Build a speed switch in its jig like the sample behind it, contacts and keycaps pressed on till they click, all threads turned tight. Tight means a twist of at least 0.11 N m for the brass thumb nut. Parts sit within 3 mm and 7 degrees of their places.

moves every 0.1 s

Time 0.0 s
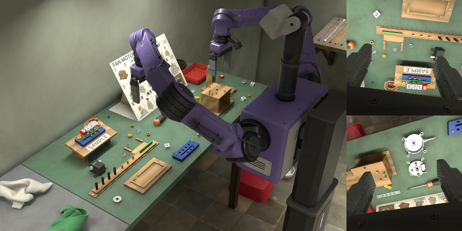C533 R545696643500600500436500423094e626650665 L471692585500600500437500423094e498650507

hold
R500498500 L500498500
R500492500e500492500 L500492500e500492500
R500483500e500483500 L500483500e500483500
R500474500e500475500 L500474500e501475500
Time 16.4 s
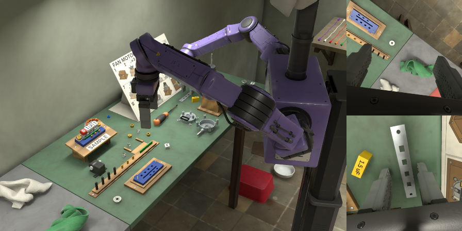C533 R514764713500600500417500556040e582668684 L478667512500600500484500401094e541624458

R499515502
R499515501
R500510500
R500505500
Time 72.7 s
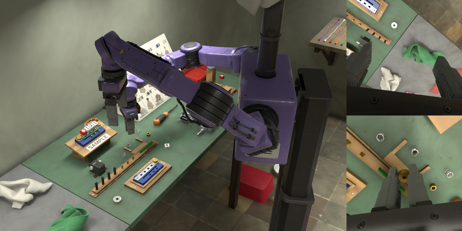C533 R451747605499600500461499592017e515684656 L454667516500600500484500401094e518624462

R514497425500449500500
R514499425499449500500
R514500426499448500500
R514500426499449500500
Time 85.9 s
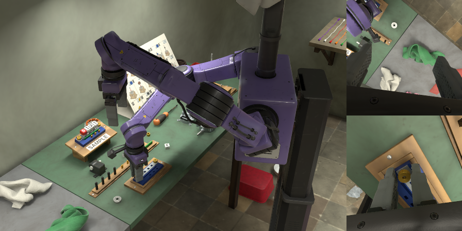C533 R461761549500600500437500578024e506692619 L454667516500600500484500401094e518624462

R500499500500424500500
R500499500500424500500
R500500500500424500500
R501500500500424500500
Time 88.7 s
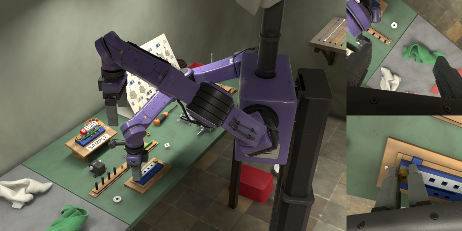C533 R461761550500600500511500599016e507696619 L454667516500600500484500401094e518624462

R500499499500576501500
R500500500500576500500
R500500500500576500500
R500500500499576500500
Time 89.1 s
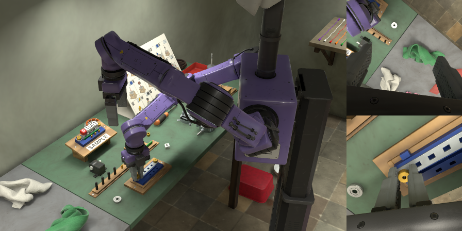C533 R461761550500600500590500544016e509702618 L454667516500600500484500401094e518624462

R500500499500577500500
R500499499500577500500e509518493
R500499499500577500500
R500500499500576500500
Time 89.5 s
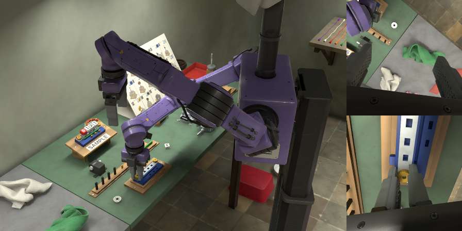C533 R461760550500600500590500457016e512707616 L454667516500600500484500401094e518624462

R500500499499572500500
R500500499499551500500
R500500499500527500500
R500500499500509500500
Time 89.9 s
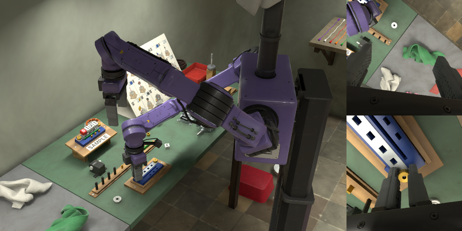C533 R461761550500600500547500412016e514711614 L454667516500600500484500401094e518624462

hold
hold
R500499500500475501510
R500499500500450501508
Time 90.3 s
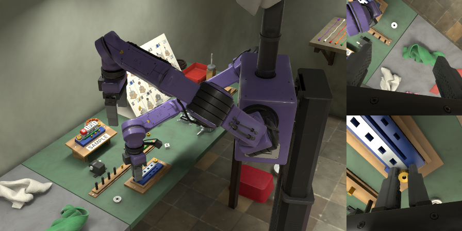C533 R461761550500600500543500410016e514711614 L454667516500600500484500401094e518624462

R500499500500430500500
R500500500500425500500
R500500500500424500500
R500500500500424500500
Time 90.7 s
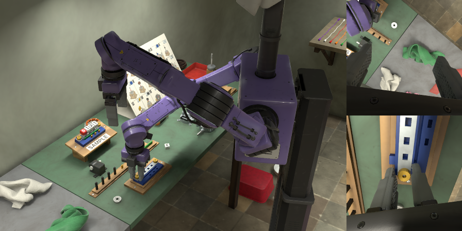C533 R461760549499600500597501477024e511706617 L454667516500600500484500401094e518624462

R500500500500424500500
R500500501500424500500
R500500501500424500500
R500500501500423500500e495487502
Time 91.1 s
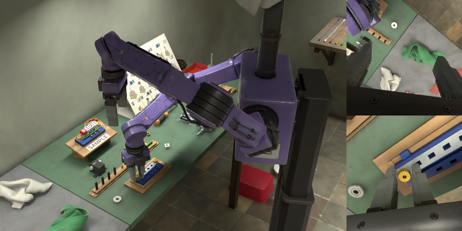C533 R461761549499600500579501561024e509700619 L454667516500600500484500401094e518624462

R500499500500423500500
R500499500500424500500
R500499500500424500500
R500500500500424500500
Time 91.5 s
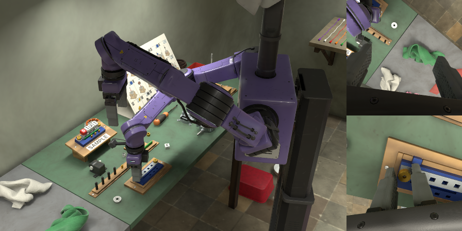C533 R461760549500600500501500600024e507695619 L454667516500600500484500401094e518624462

R500500500500424500500
R500500500500424500500
R500499500500424500500
R500500500500423500500e498489500
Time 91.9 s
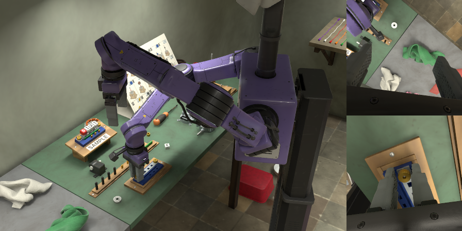C533 R461760549500600500423500564024e506690619 L454667516500600500484500401094e518624462

R500500500500423500500
R500500500500424500500
R500500500500424500500
R500500501500424500500
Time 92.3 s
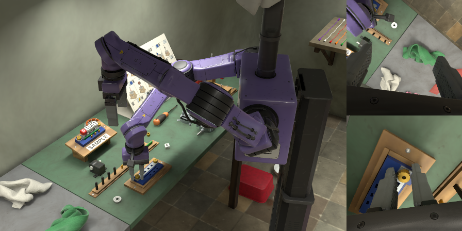C533 R461761549500600500402500479024e505686618 L454667516500600500484500401094e518624462

R500500500500424500500
R500499500500424500500
R501499500500424500500e499494499
R500499500500427500500
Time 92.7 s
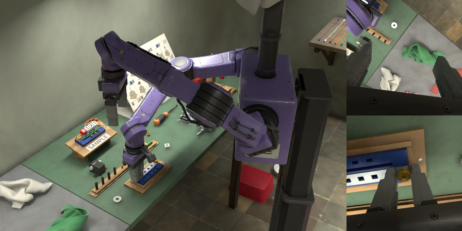C533 R461760549499600500455500411024e504683618 L454667516500600500484500401094e518624462

R501500500500448500500
R500500500500476500476
R500500500500516500500
R500500500500547500500
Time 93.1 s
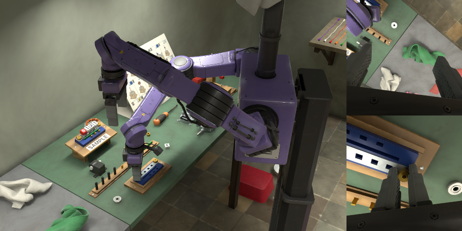C533 R461760550500600500492500400017e504682618 L454667516500600500484500401094e518624462

R500500500500568500500
R500500500500575500500
R500500500500576500500
R500500500500576500500
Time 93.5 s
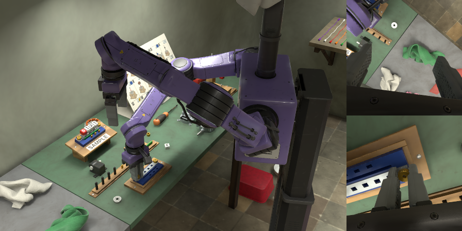C533 R461760550500600500422500438017e505685618 L454667516500600500484500401094e518624462

R500500500500577500500e502514501
R500500499499577500500
R500500499499577500500
R500500499499576500500
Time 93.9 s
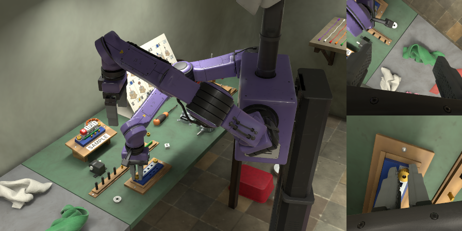C533 R461760550500600500403500522017e505689619 L454667516500600500484500401094e518624462

R500500499500576500500
R500500499500576500500
R500500500500576500500
R500500500500577500500
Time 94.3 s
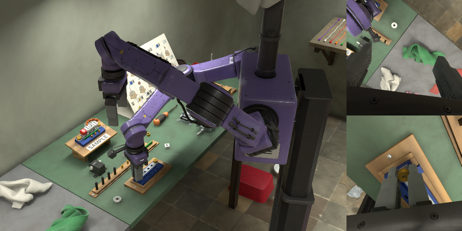C533 R461761550500600500456500590017e506693619 L454667516500600500484500401094e518624462

R500500500500577500500e505517500
R500500499500577500500
R500500499500576500500
R500500500500576500500
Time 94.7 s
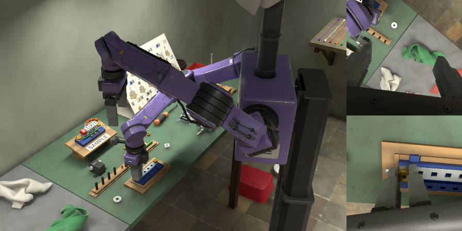C533 R461761550500600500543500590017e508698619 L454667516500600500484500401094e518624462

R500500500500576500500
R500499500500576500500
R500499500500576500500
R500499500500577500500
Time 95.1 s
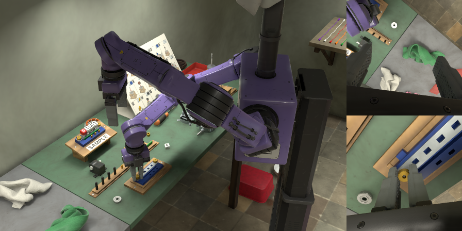C533 R461760550500600500597500523017e510703618 L454667516500600500484500401094e518624462

R500500500500577500500
R500500500500577500500e509518492
R500500499500576500500
R500500499500572500500
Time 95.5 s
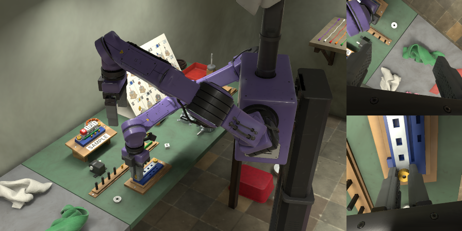C533 R461760550500600500578500438017e512708616 L454667516500600500484500401094e518624462

R500500500500551500500
R500500500499527500500
hold
R500500500500502500500
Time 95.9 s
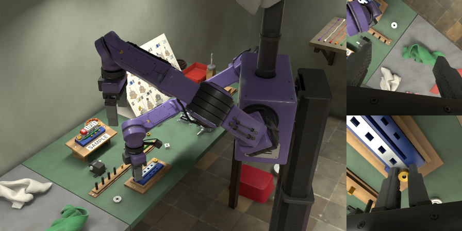C533 R461761550500600500544500410017e514711615 L454667516500600500484500401094e518624462

hold
hold
R500499500500475500510
R500499500500451500508
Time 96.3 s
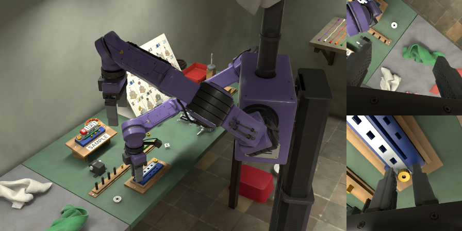C533 R461760549500600500554500416026e514711614 L454667516500600500484500401094e518624462

R500499500500432501500
R501500500500427500500
R500500500500426500500
R500500500500425500500
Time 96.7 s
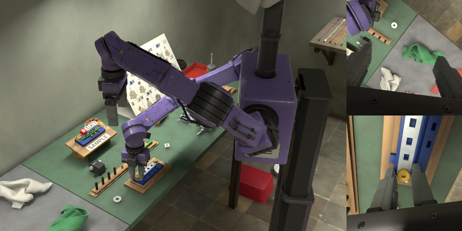C533 R461760549500600500597500474024e511706617 L454667516500600500484500401094e518624462

R500500500500425500500
R500500501500425500500
R500500501500425500500
R500500501500425500500e495488503
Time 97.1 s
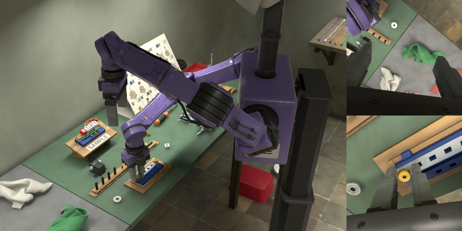C533 R461761550500600500574500567024e509700619 L454667516500600500484500401094e518624462

R500499500500425500500
R500499500500426500500
R500499500500426500500
R500500500500425500500
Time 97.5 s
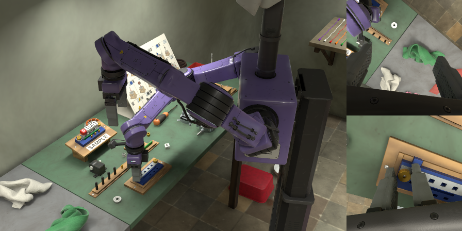C533 R461760550500600500496500600024e507695619 L454667516500600500484500401094e518624462

R501500500500425500500
R500500500500425500500
R500499500500425500500
R500500500500425500500
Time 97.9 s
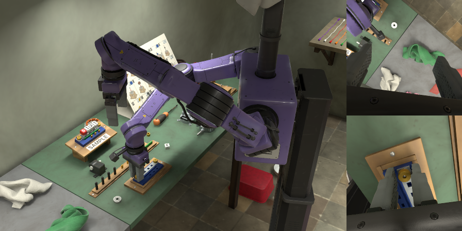C533 R461760550500600500420500561024e506690619 L454667516500600500484500401094e518624462

R500500500500425500500e498491499
R500500500500426500500
R500500500500426500500
R500499500500425500500
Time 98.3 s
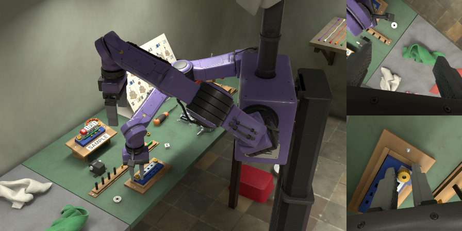C533 R461761549499600500402499478024e505687619 L454667516500600500484500401094e518624462

R500499500500425500500
R500500500500425500500
R500500500500425500500
R500500500500429500500
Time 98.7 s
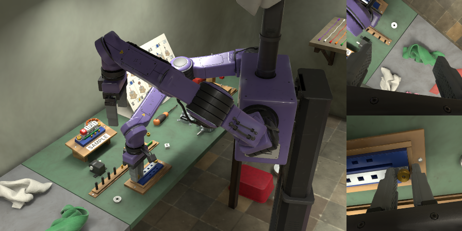C533 R461761549499600500446499416024e504683618 L454667516500600500484500401094e518624462

R500500500500450500500
R501500500500477500476
R501500500500515500500
R500499501500544500500e500508501
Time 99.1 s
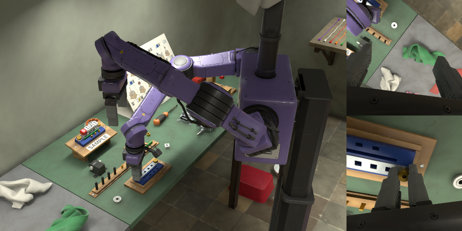C533 R461761549499600500474499403017e504682618 L454667516500600500484500401094e518624462

R500500500500563500500
R500499500500570500500
R500500500500572500500
R500499500500572500500
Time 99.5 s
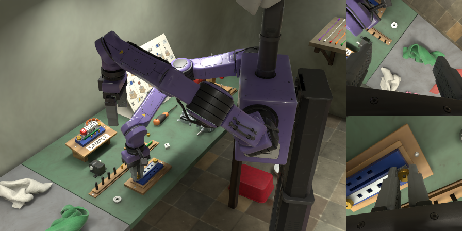C533 R461761550499600500412500452016e505685618 L454667516500600500484500401094e518624462

R500500500500572500500
R500499500500572500500
R500499499499572500500e503514503
R500500499499572500500
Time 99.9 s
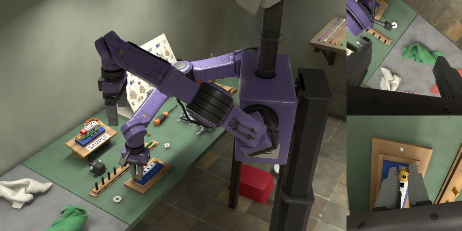C533 R461760550500600500406500533016e505688619 L454667516500600500484500401094e518624462

R500500499499572500500
R500500499500572500500
R500500499500572500500
R500500499500572500500
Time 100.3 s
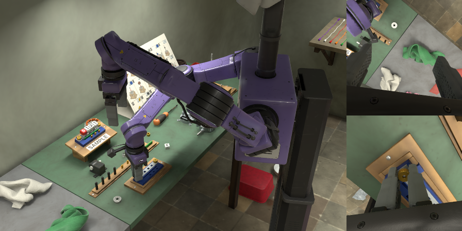C533 R461761550500600500462500593016e506692619 L454667516500600500484500401094e518624462

R500500499500572500500
R500499500500572500500
R500499499500572500500
R500499500500572500500e505516498
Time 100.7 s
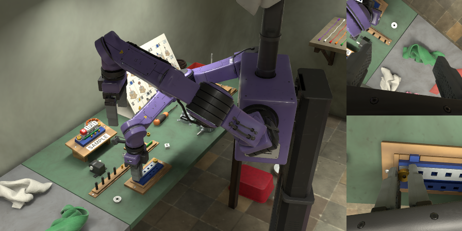C533 R461760550500600500544500590016e507696619 L454667516500600500484500401094e518624462

R500500500500572500500
R500500500500572500500
R500500499500572500500
R500500499500568500500
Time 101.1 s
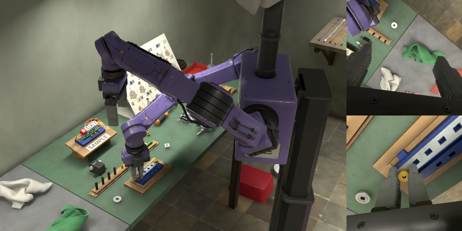C533 R461760550500600500596500527017e509702618 L454667516500600500484500401094e518624462

R500500499500549500500
hold
hold
hold
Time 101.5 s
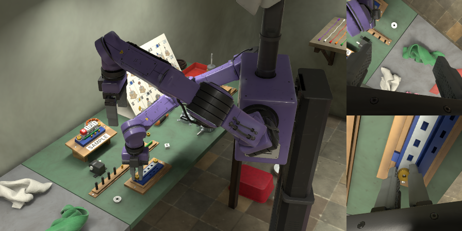C533 R461761549500600500600500495017e510704617 L454667516500600500484500401094e518624462

hold
R500499500500512500500
R500499500500522500500
R500499500500521500500
hold
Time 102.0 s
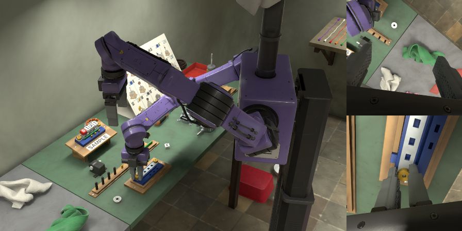C533 R461760549500600500597500477017e511705617 L454667516500600500484500401094e518624462

R500500500500504500500
hold
hold
R500500500500510500500
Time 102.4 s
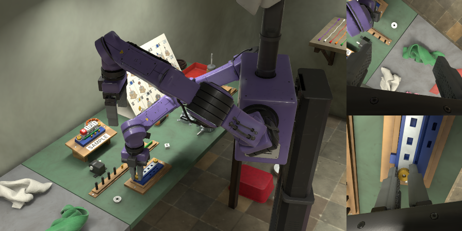C533 R461760549500600500597500474017e511705617 L454667516500600500484500401094e518624462

R500500500500519500500
R500500500500526500500
R500500500500528500500
R500499500500529500500
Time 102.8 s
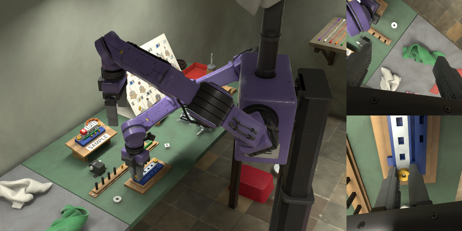C533 R461761549500600500585500448017e511707616 L454667516500600500484500401094e518624462

R500499500500529500500
R501500501500529500500
R501500500500528500500
R500500500500528500500
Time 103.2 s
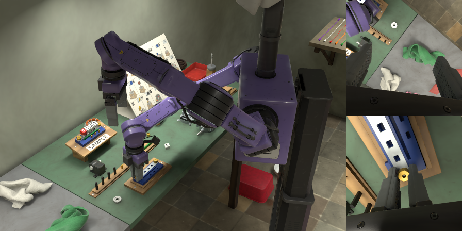C533 R461760550500600500563500422017e513709616 L454667516500600500484500401094e518624462

R501500500500527500500
R501500500500520500500
hold
hold
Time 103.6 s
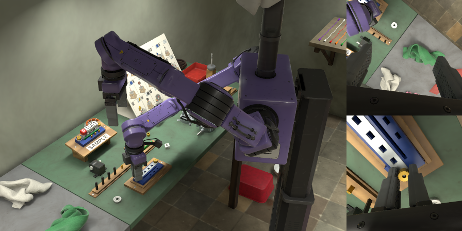C533 R461760550500600500545500411017e513710615 L454667516500600500484500401094e518624462

hold
hold
R500500500500500500510
R500499500500500500507
hold
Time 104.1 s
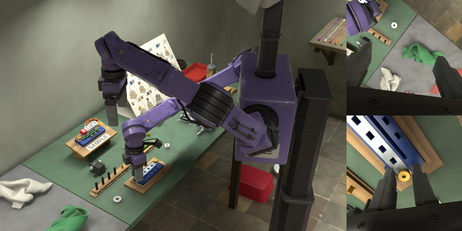C533 R461761549500600500545500411024e513710615 L454667516500600500484500401094e518624462

hold
R500496500
R500491500
R498482502500499500500
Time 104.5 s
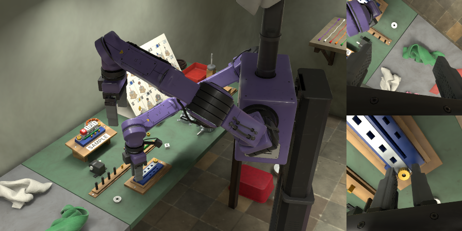C533 R461759549500600500545500411024e513709615 L454667516500600500484500401094e518624462

R495472505500496500500
R487468513500490500500
R477471524500482500500
R467483535500474500500
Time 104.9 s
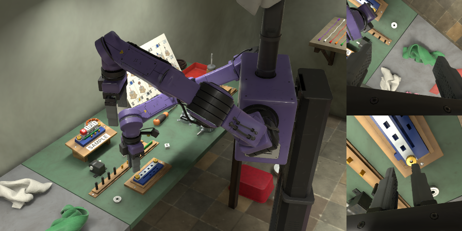C533 R457750553500600500554500416024e510704618 L455667516500600500484500401094e518624462

R461495542500469500500
R464510539500471500494
R472522530500477500500
R483528518500486500500
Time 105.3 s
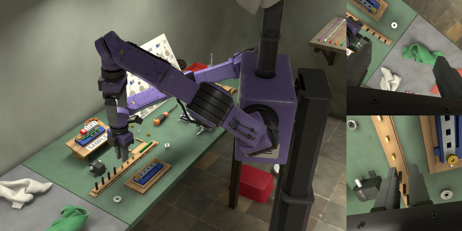C533 R446750565500600500576500435018e508699621 L454667516500600500484500401094e518624462

R492526509
R497518503
R500510501
R500504500
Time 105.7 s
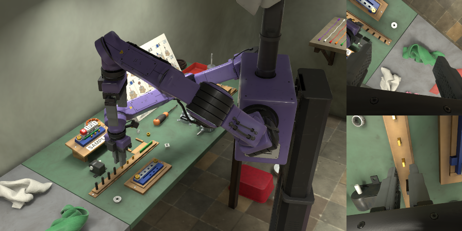C533 R443758568500600500582500443018e509701620 L454667516500600500484500401094e518624462

hold
hold
R500505500
R500510499500499500500
R500515500e505510495
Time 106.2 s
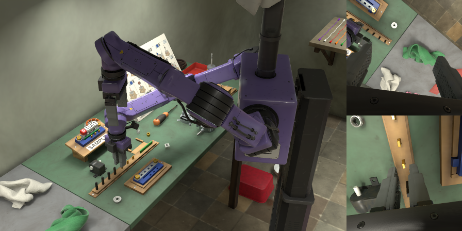C533 R443760568500600500582500442018e509702620 L454667516500600500484500401094e518624462

R500515499e505510494
R501511500e503507497
R500505500
hold
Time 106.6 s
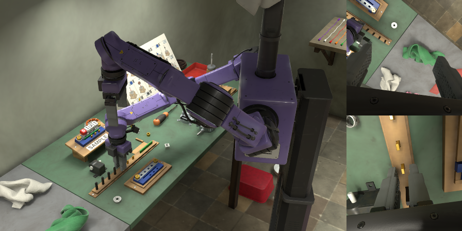C533 R443764568500600500582500443018e510704618 L454667516500600500484500401094e518624462

hold
hold
R500500500500500500482
hold
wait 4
